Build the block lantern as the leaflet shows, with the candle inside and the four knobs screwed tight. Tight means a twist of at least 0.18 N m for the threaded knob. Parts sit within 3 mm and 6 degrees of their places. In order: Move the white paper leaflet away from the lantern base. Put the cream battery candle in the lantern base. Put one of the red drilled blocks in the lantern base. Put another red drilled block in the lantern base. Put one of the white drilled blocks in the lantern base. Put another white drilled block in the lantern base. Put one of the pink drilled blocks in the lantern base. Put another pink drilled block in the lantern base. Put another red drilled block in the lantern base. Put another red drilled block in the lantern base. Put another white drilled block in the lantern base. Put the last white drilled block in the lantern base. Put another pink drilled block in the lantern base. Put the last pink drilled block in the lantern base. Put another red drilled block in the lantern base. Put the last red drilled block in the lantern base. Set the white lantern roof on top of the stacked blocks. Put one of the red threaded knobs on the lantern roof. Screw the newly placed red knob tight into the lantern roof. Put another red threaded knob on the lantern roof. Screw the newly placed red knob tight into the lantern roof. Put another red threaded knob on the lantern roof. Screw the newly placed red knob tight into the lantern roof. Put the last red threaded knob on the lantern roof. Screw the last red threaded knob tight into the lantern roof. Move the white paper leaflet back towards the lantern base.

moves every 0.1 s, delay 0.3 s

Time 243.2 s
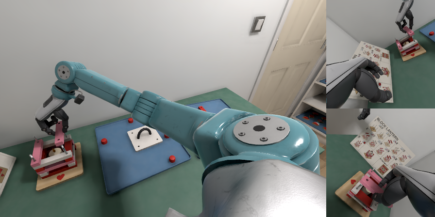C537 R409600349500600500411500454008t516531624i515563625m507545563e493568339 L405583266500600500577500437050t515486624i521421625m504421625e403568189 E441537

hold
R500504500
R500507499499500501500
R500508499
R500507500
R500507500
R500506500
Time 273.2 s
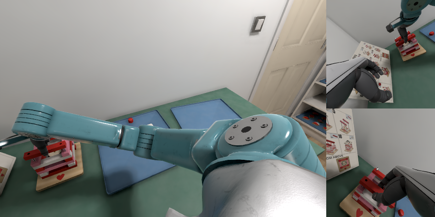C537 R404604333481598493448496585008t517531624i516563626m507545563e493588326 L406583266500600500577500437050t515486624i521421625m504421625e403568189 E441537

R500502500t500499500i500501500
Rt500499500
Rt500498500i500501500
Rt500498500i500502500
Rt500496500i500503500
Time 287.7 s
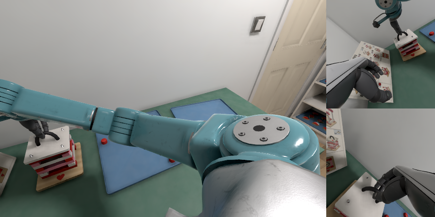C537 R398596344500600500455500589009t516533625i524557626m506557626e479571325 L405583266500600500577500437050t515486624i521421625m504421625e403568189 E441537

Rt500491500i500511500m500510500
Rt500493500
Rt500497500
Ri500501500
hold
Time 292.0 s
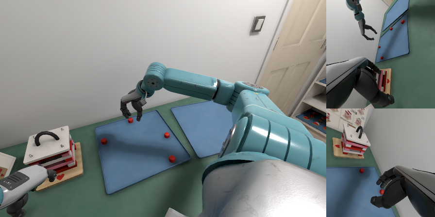C537 R472603375500600500411500545036t515521625i524572626m506572626e562564348 L423604298469594515467504406047t515496624i515411626m506457574e407571200 E441537

R549514520500489499500 L514519524504529508500
R550514520500489499500 L511517520504525506500
R543512517500490499500 L507511513503517504500
R533509513500492499500
R519506508500495499500 L501500501
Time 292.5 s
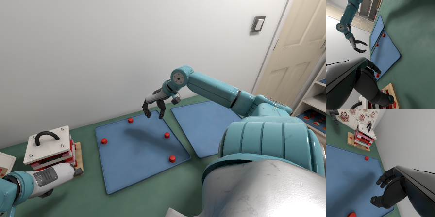C537 R494609384500600500404500528036t515521625i524572626m506572626e574571338 L429613310469588536426501433047t515496624i515411626m506457574e410571208 E441537

R508502503 L500500500
hold
hold
hold
B503504497
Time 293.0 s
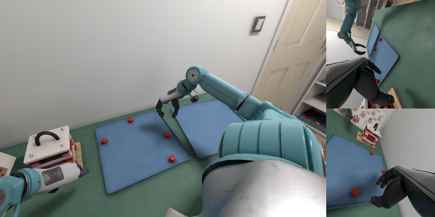C537 R506613389500600500402500518036t515521625i524572626m506572626e577574334 L431615313471587541419501441047t515496624i515411626m506457574e412572211 E441537

B510514489
B518527480
B526538472
B530543468
B531544467
R500501501 B527539470
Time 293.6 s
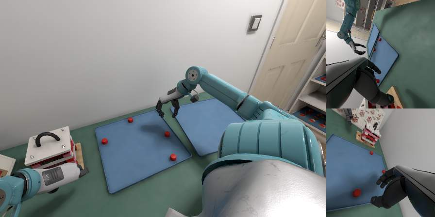C537 R506613389500600500402500518036t515521625i524572626m506572626e575574333 L431615313471587541419500441047t515496624i515411626m506457574e409572211 E441537

B521530477
B512518486
hold
hold
hold
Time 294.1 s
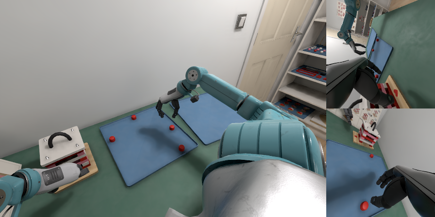C537 R506613389500600500402500518036t515521625i524572626m506572626e577574334 L431615313471587541419501441047t515496624i515411626m506457574e411572212 E441537

hold
hold
hold
hold
R503507502500501500500 L496510504
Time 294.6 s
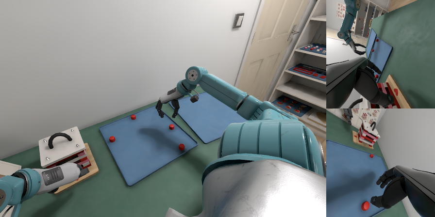C537 R506613389500600500402500518036t515521625i524572626m506572626e576574335 L431615313471587541419501441047t515496624i515411626m506457574e412572211 E441537

R507514505500502500500 L492520509
R510521507500503500500 L491524513
R511524508500503500500 L490523514
R509521506500502500500 L490522514
R506515504500502500500 L490520514e513500516
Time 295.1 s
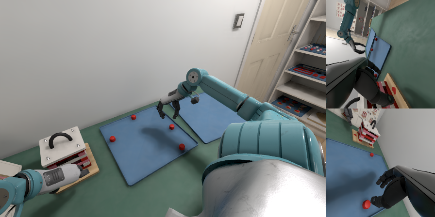C537 R507615389500600500402500519036t515521625i524572626m506572626e577575334 L430618314471587541419501441047t515496624i515411626m506457574e414574213 E441537

R503508502 L491518513e511496516
L492516511e510496515
L495513506e507499510
L498509502e504499504
L499509500
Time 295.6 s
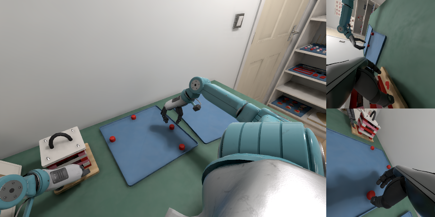C537 R511625393500600500403500524036t515521625i524572626m506572626e576578332 L424630322471587541419501441047t515496624i515411626m506457574e421575221 E441537

L499511499
L499511499t502498501
L498511499i501499500
Lt504497501
Lt506496501
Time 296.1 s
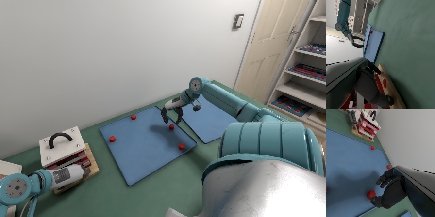C537 R511625393500600500403500524036t515521625i524572626m506572626e576578333 L423634324471586541419501441049t513498624i514411625m506457574e422575224 E441537

Li502499500
Lt507496500
R499501502 Li502499500
R499501503 Lt508495500
R499501503 Lt508495501i502499501
hold
Lt509495501i503499501
Lt509494501
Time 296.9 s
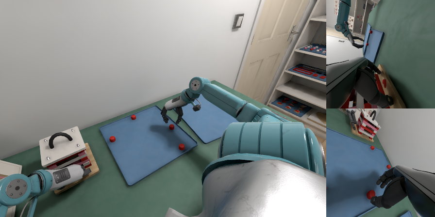C537 R511625393500600500403500524036t515521625i524572626m506572626e576578333 L423634324471586542419501441049t512497624i514410625m506457574e422575224 E441537

R499505502 Li503500500
R499512502 Lt506495501i501500500
R499516502 Lt503493500i500505500m500500499
R499516502 Lt502489500i500509500m500500497
R499515502
R499514502 Lt503491501i501507501m500500497
R500510501 Lt504496501i502505501m500500497
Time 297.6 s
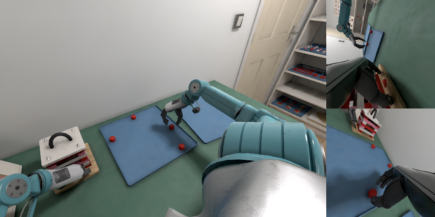C537 R511629394500600500403500524036t515521625i524572626m506572626e575579333 L422634324470586542419501441048t513497624i515410625m506457574e422575224 E441537

Lt505497501i502503501m500500497
R499502501 Lt505499500i502502500m500500497
Rt500505500i500495500m500496500 Li502501500m500500499
Rt500507500i500493500m500494500 Lt505500500m500500501
Ri500493500 Li502500501m500500503
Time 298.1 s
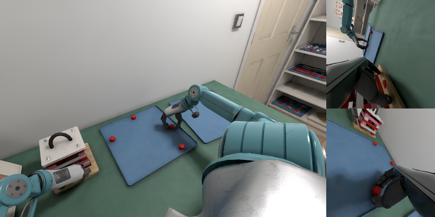C537 R511634394500600500403500524036t515521625i524572626m506572626e574581332 L423634324471586542419501441045t510494624i513412625m506457569e423575224 E441537

Rt500506500i500495500m500494500
Rt500503499i500497499m500498499 Lm500500502
Rt500507498i499495498m500496498 Lm500500502
Rt501510497i499494498m500496498 Lt505501501
hold
